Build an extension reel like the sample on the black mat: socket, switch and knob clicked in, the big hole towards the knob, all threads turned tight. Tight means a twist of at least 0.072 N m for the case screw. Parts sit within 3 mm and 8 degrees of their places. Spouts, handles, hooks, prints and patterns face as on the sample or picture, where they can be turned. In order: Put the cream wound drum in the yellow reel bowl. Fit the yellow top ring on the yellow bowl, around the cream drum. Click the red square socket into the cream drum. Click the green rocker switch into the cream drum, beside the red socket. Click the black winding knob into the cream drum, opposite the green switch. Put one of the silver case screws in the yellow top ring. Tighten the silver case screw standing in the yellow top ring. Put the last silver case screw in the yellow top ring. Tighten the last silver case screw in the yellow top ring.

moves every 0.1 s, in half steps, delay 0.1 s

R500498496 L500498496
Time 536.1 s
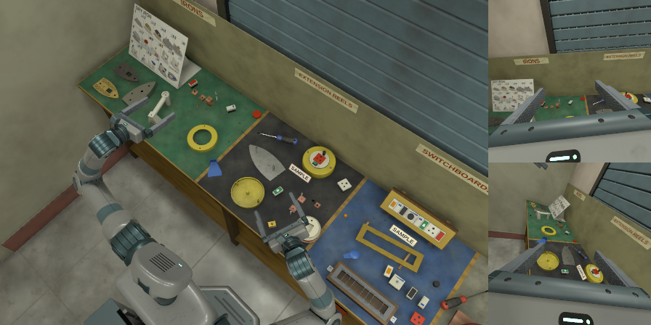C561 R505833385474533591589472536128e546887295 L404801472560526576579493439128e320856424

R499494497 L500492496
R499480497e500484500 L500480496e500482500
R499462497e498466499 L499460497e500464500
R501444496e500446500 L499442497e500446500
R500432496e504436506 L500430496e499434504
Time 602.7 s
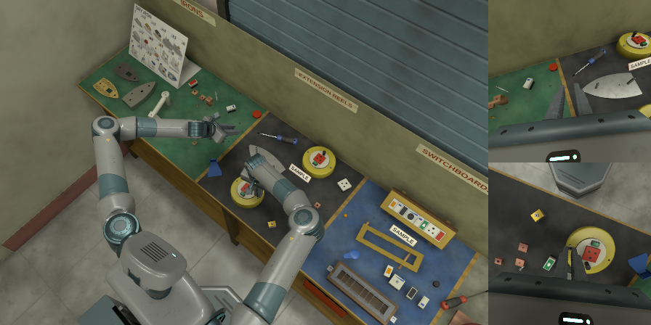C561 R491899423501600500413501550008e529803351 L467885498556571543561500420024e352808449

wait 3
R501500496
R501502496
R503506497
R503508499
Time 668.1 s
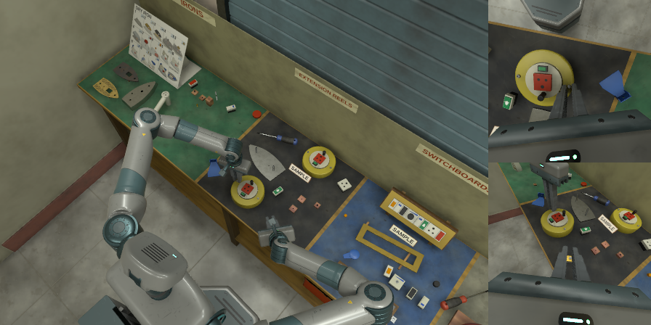C561 R502885390488571570599501516012e572806293 L467905445500600500402500520012e389805455

L491498496500350500500e494508500
L491498494500352500500
L492498493500354500500
L495498491500358500500
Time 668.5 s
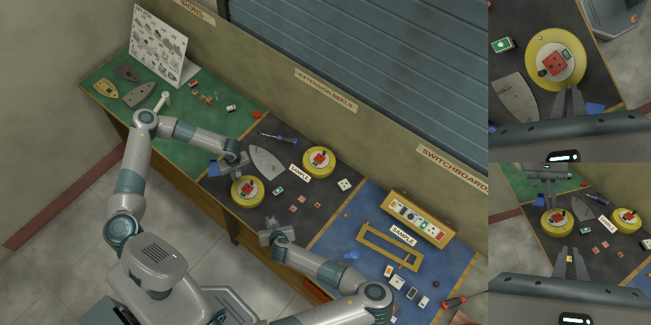C561 R502885390488571570599501516012e572806293 L466905444500600500427500432012e387807455

L497498490500358500500
L497498490500358500500e503510499
L499498491500358500500e503510499
L499498491500358500500e503510499
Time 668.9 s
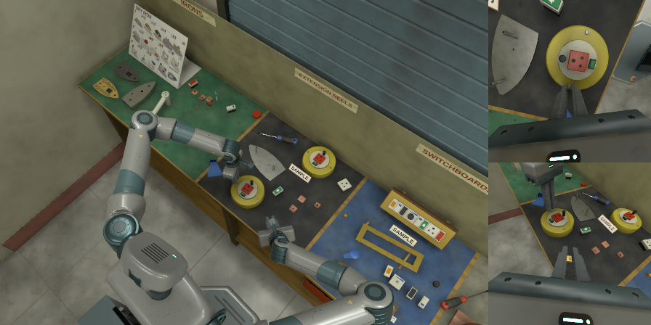C561 R502885390488571570599501516012e572806293 L466905443500600500489500401012e386809454

L502498490500358500500e503512499
L502498490500368500500e507512498
L503498493500406500500
hold
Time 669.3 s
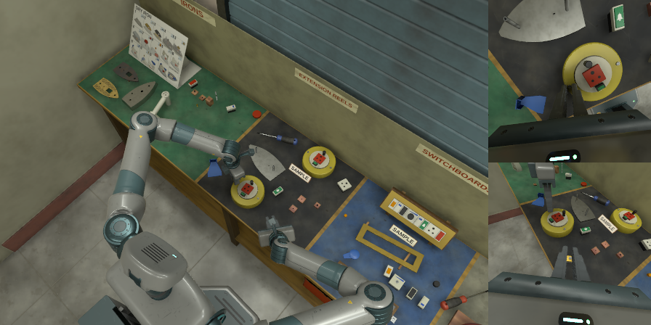C561 R502885390488571570599501516012e572806293 L466905442500600500563499422012e386810454

L499498497
hold
hold
L499498497500500500488
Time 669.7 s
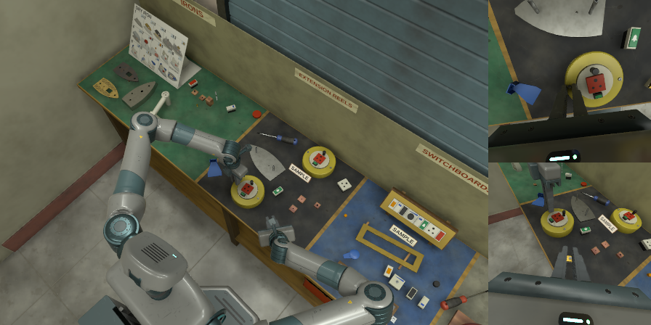C561 R502885390488571570599501516012e572806293 L466905442500600500573499431012e386810454

hold
hold
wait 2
L498498499500528500500
L497498501500572500500
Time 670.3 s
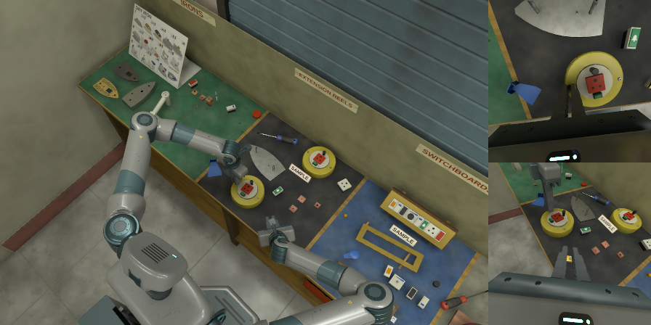C561 R502885390488571570599501516012e572806293 L466905442500600499568499426007e386810454

L497498503500612500500
L496498505500634500500e508488501
L498498506500640500500
L500498506501642498500
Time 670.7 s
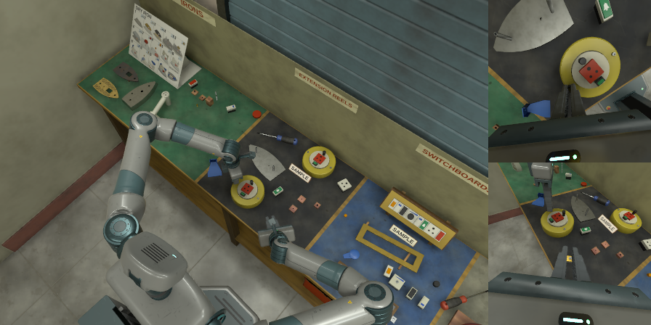C561 R502885390488571570599501516012e572806293 L465905443500600499500499400007e386809454

L502498505501642498500
L502498505501642498500e511492500
L505498504501644498500
L506498502502644501500
